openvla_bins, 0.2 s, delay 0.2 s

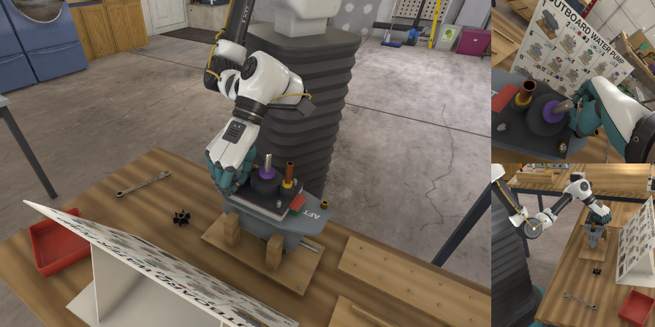R -19 51 544, -1 79 61, -59 49 -65, 2, tips 17 34 106, 18 58 108, 7 44 73, -10 40 65, -21 39 59. Base. Camera 562, 1 -79 -61

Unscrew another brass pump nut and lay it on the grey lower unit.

127 128 128 128 83 94 1 127 124 131 127 133 132 128 128 128 128 128 128 128 128 128 128 128 128
